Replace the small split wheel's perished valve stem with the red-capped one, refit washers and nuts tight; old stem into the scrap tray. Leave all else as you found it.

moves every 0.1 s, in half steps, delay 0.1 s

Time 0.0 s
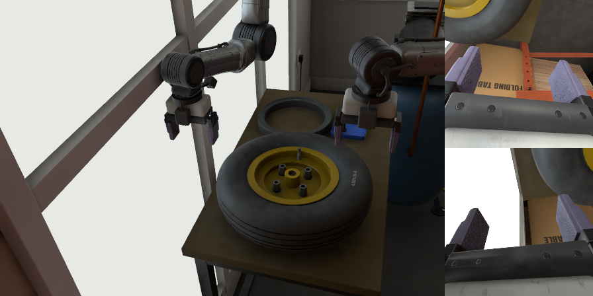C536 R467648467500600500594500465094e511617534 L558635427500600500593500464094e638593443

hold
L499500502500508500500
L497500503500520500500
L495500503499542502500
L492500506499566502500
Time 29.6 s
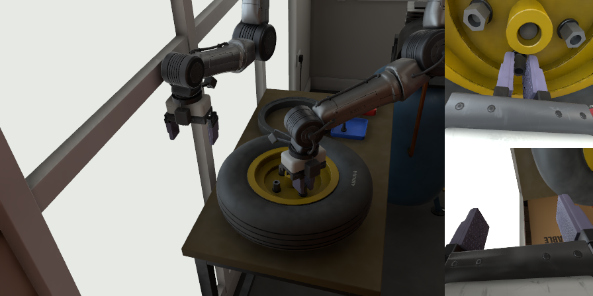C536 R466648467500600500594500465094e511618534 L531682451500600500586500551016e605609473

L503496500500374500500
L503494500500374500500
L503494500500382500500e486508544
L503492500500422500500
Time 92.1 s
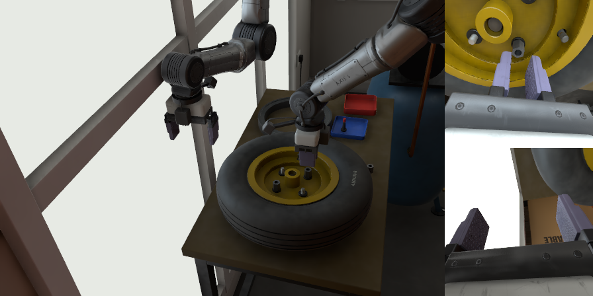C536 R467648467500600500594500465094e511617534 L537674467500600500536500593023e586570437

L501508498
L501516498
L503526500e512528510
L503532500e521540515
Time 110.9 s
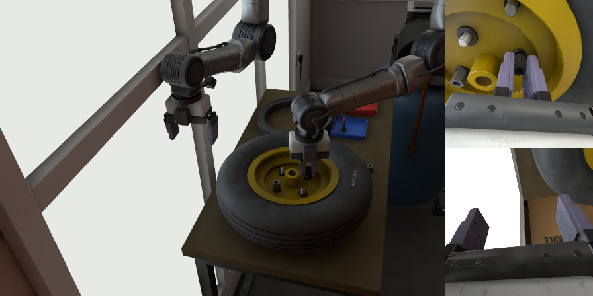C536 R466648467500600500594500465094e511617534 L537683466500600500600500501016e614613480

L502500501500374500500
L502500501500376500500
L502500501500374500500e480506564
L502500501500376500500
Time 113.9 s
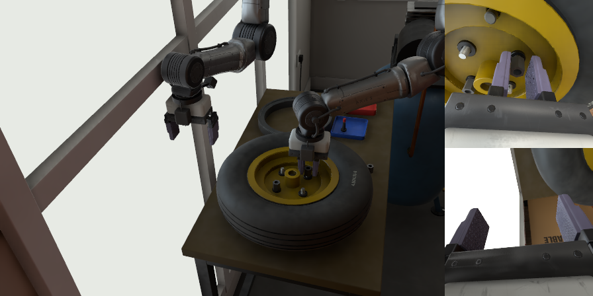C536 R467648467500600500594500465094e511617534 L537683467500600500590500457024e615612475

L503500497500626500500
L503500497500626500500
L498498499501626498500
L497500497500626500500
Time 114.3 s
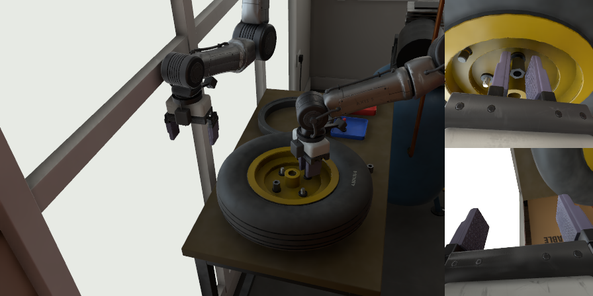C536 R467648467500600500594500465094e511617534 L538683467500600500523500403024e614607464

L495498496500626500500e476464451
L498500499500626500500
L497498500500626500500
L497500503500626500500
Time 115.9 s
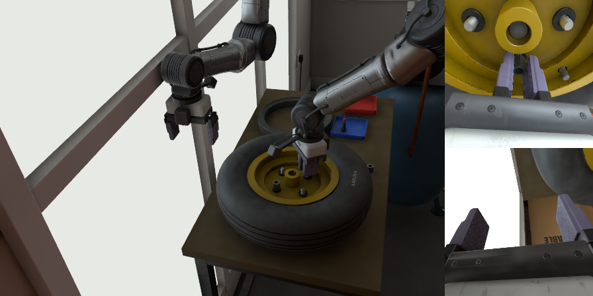C536 R466648467500600500594500465094e511617534 L537683467500600500478500598016e593582442

hold
L500500500500492500500
L500500500500450500500e526524509
L500500500501404498500
L500500500501378498500
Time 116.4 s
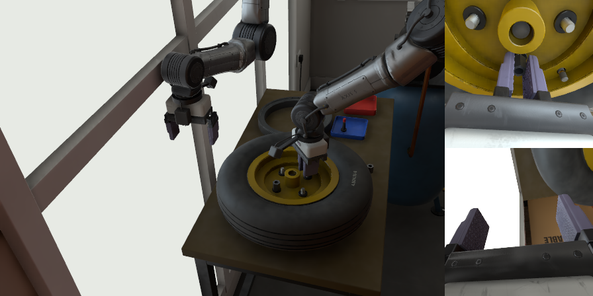C536 R466648467500600500594500465094e511617534 L537683467500600500465500594016e595583442

L500500500500374500500
L501500498501374498500
L501500498501372498500
L501500498500372500500
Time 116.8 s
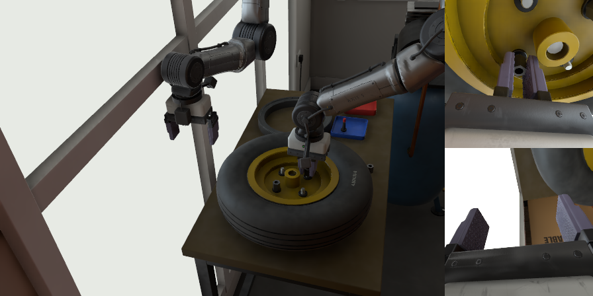C536 R466648467500600500594500465094e511617534 L537683467500600500406500533016e602591447

L501500498501374498500
L501500498503374500500
L501500498502374501500e525532532
L501500498500374500500
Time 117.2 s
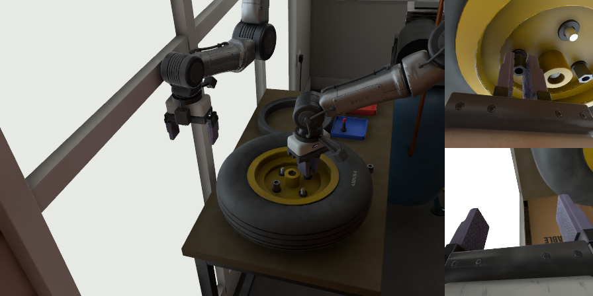C536 R466648467500600500594500465094e511617534 L537682467500600500415500447016e608599453

L501500498500374500500
L503500500502374501500
L503500500502374501500
L503500500500374500500e512526547
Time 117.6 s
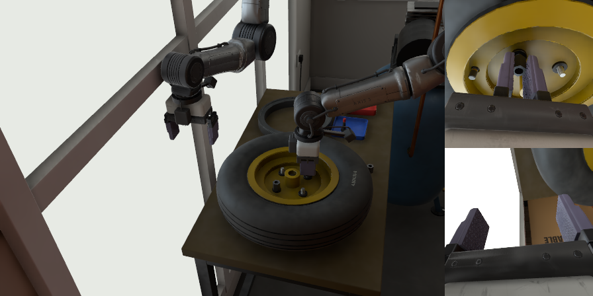C536 R466648467500600500594500465094e511617534 L537682467500600500489500401016e613606462

L503500500500374500500
L503500500500374500500
L503500500500374500500
L503500500500372500500e500522558
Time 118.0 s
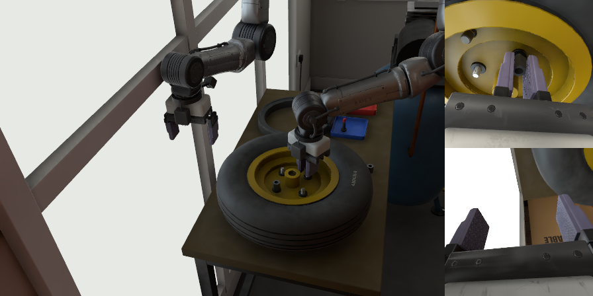C536 R466648467500600500594500465094e511617534 L537682467500600500571500429016e614611473

L503500500500374500500
L503500500500374500500
L503500500500374500500
L503500500500374500500e485510564
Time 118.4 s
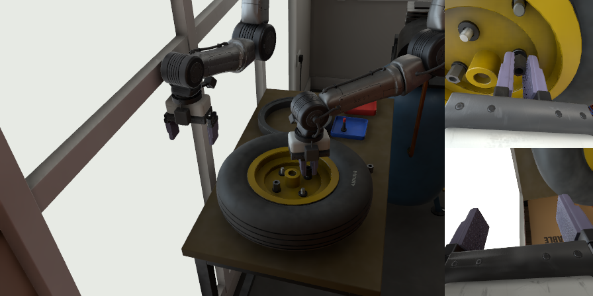C536 R466648467500600500594500465094e511617534 L537682467500600500599500512016e614615485

L503500500500374500500
L503500500500374500500
L503500500500374500500e472500563
L503500500500376500500e475496547
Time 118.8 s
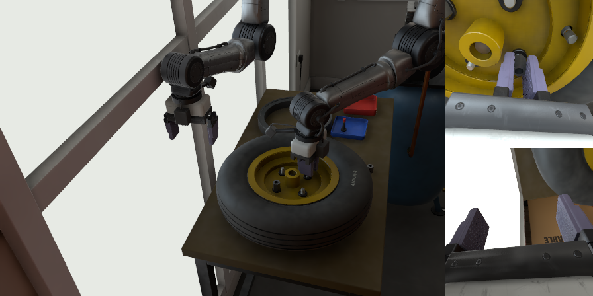C536 R466648467500600500594500465094e511617534 L537682467500600500553500585016e609617499

L503500500500384500500e485498527
L503500500500422500500
L503500500500468500500e500500500
L503500500500494500500
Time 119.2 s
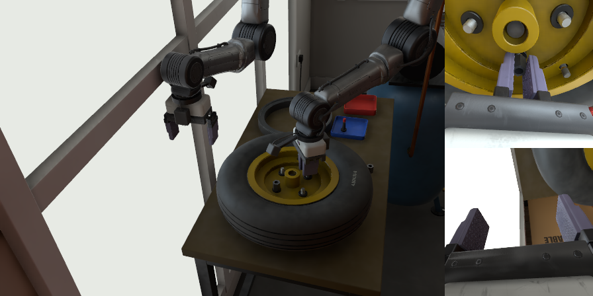C536 R466648467500600500594500465094e511617534 L537682467500600500479500598016e606616506

hold
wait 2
L503500500500502500510
L503500500500502500508
hold
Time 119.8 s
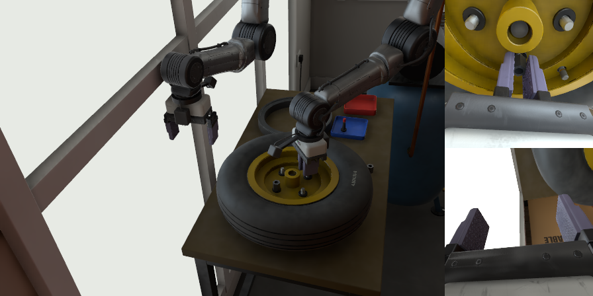C536 R466648467500600500594500465094e511617534 L537682467500600500476500597016e606616506

hold
L496498499500510500500
L496498499500550500500
L501500498500594500500
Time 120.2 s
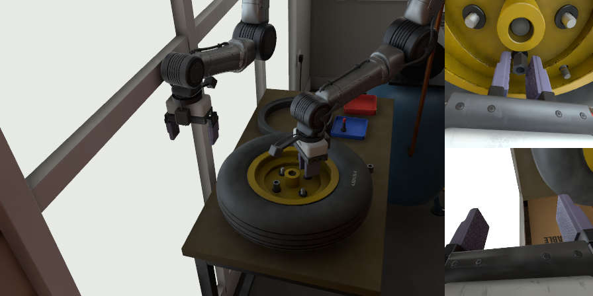C536 R466648467500600500594500465094e511617534 L537682467500600500478500598024e606616505

L501500498500616500500e532502438
L501500498500622500500
L498500499502622501500
L496500502502624501500e517490433
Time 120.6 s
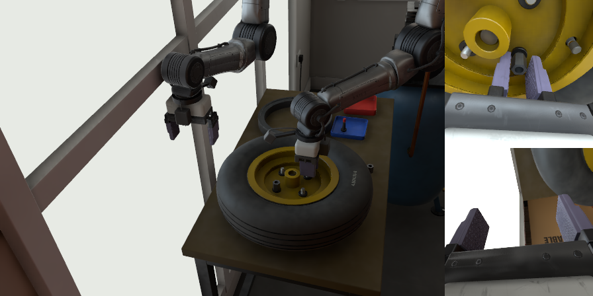C536 R467648467500600500594500465094e511617534 L537682466501600499550500587024e612616494

L497500503502622501500
L499498502500622500500
L500498503500622500500
L500500503500622500500e504480437
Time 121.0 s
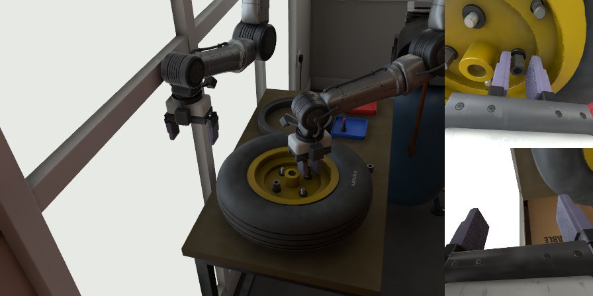C536 R467648467500600500594500465094e511617534 L537682467500600500599500517024e615614482

L502500501500622500500
L503500500500622500500
L503500500503622500500
L503500497501622498500e490470444
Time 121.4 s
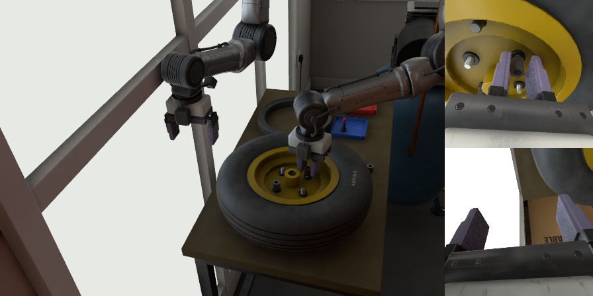C536 R467648467500600500594500465094e511617534 L537682467500600499577500436024e615610470

L498498496500622500500
L498498496500622500500
L498500499500624500500
L498500499500622500500e477466456
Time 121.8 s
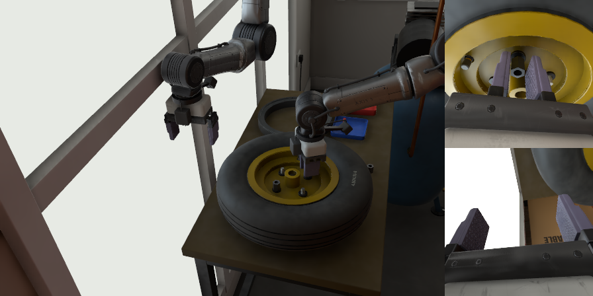C536 R466648467500600500594500465094e511617534 L538682467500600500500500400024e612604459

L496500499500622500500
L494498500500622500500
L497500503501624498500
L500500503501622498500
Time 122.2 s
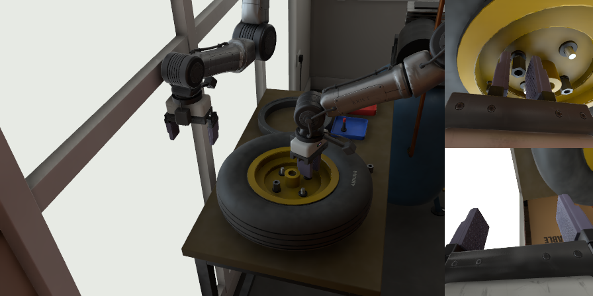C536 R466648467500600500594500465094e511617534 L537682466500600499423499436024e607597451

L500500500500622500500e468462470
L500498500502614501476
L498498499500574500500
L500500500500530500500
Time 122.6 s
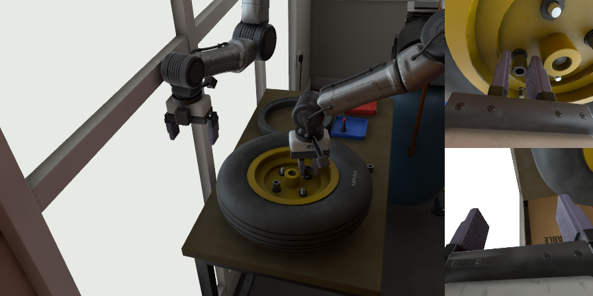C536 R466648467500600500594500465094e511617534 L537682467500600500401500515024e601590445

hold
hold
hold
L502502501500492500500
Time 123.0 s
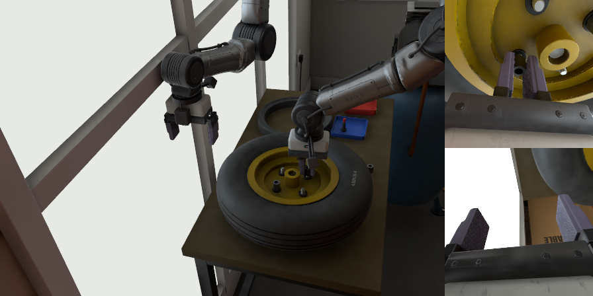C536 R466648467500600500594500465094e511617534 L537682466500600500404500529016e600589445

L502502501500452500500
L502502501500406500500
L502500501500380500500
L502500501500376500500
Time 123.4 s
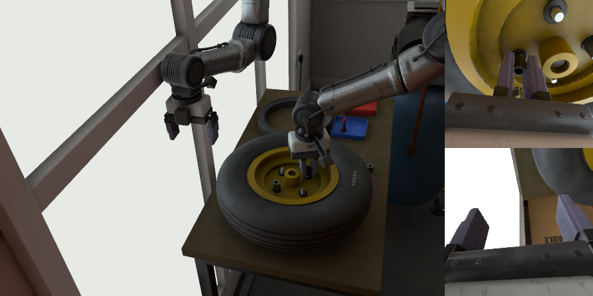C536 R466648467500600500594500465094e511617534 L537682466500600500401500486016e603592446

L502502501500376500500e525532529
L502502501502374501500
L500502500502374501500
L500502500500374500500
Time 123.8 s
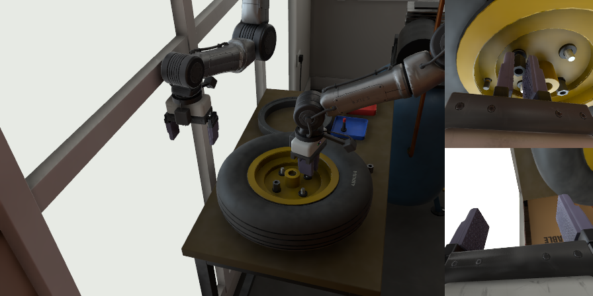C536 R466648467500600500594500465094e511617534 L537682467500600500447500415016e608598452

L500502500500374500500
L500502500502376501500e516530543
L500502500502376501500
L500500500500374500500
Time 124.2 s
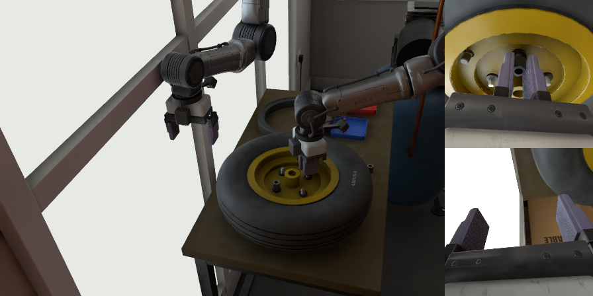C536 R466648467500600500594500465094e511617534 L537682467500600500531500405016e613605461

L501500498500374500500
L500498497502374501500e508524552
L501496498500376500500
L501494498500384500500
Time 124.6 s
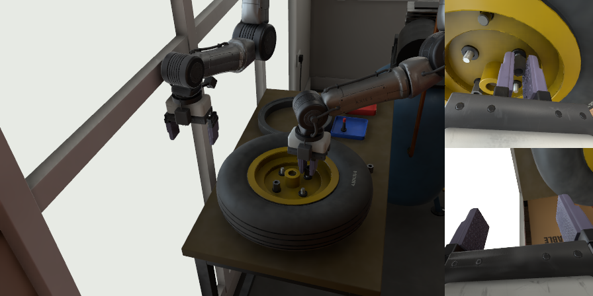C536 R466648467500600500594500465094e511617534 L537682467500600501593500464016e615611472

L501496498498426499500
L501498498498472499500
hold
L503500497500500500500
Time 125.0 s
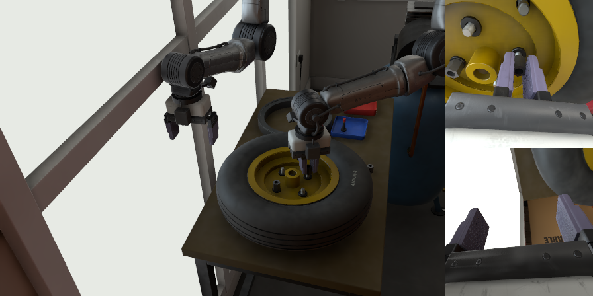C536 R466648467500600500594500465094e511617534 L537681467500600500600500507016e615614480

L503498497
L503488497
L501474498
L501462498
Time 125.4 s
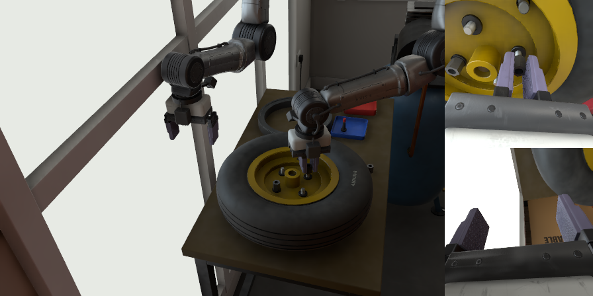C536 R466648467500600500594500465094e511617534 L537679467500600500600500508016e615614480

L503456505500504500500e515498489
L516462519500510500500e526500491
L530474536500520500500
L550490561500534500500
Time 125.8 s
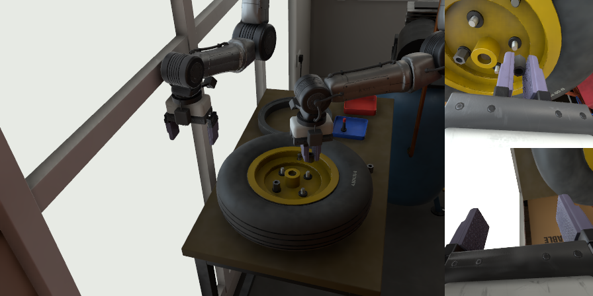C536 R466648467500600500594500465094e511617534 L539671469500600500600500503016e619614478

L567498581500548500500
L581502596500556500500e580502508
L586502602501558498500e579498507
L588510604501558498500e573496507
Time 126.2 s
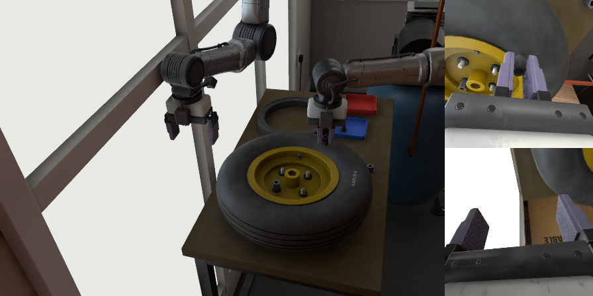C536 R467648467500600500594500465094e511617534 L553671486500600499595500469016e632615480

L585522601501556498500e565494510
L574544586500550500500
L555566568500540500500
L535588543500524500500
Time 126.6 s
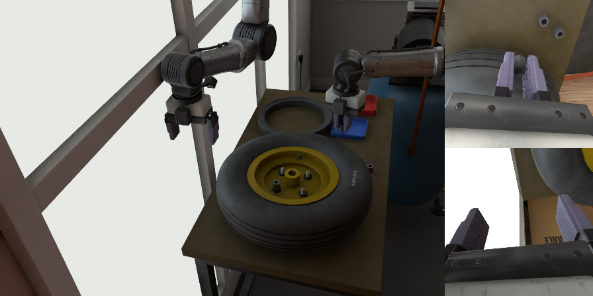C536 R467648467500600500594500465094e511617534 L570677505500600499577500436016e646614482

L517598523502512501500
L506596508e476510516
L502586501500502500500e468510512
L500568497e471508512
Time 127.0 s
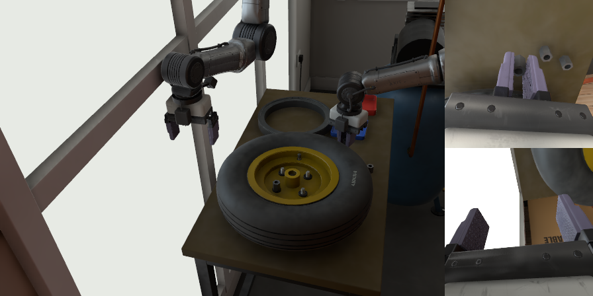C536 R467648467500600500594500465094e511617534 L573697510500600500571500430016e645615487

L500548500e477504512
L500528500e486502507
L500512500
L500504500
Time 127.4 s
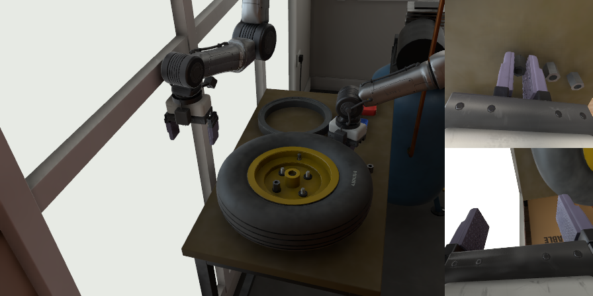C536 R467648467500600500594500465094e511617534 L573705510500600500571500429016e640616489

hold
hold
L500500500
hold
hold
L500500500
L500500500500500500510
L500500500500500500507
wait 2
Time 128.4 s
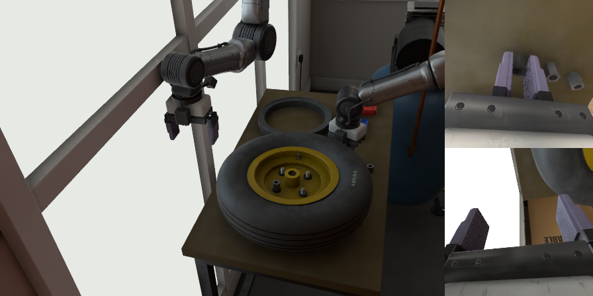C536 R467648467500600500594500465094e511617534 L573705510500600500571500429023e640616489

L500496500
L500486500
L501468498
L500444497
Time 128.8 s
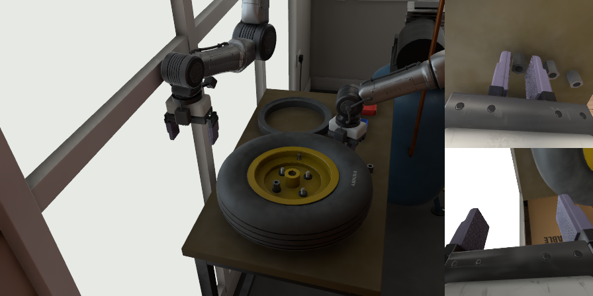C536 R466648467500600500594500465094e511617534 L573704510500600500571500429023e640616489

L497424495500504500500
L489408491500516500500e516488463
L477404481500534500500e497484445
L463412466500558500500e471482426
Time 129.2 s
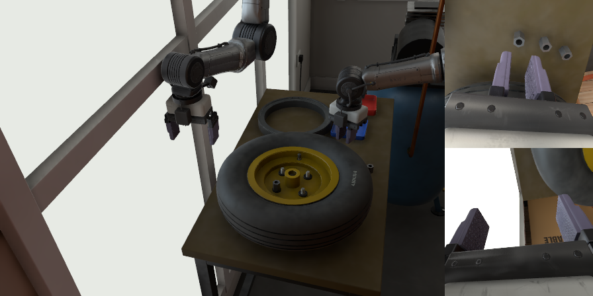C536 R467648467500600500594500465094e511617534 L572687508500600500566500424023e645614484

L450430454501580498500e446478415
L436452445501598498500e424470407
L430472440500608500500e412460406
L428488436500612500500
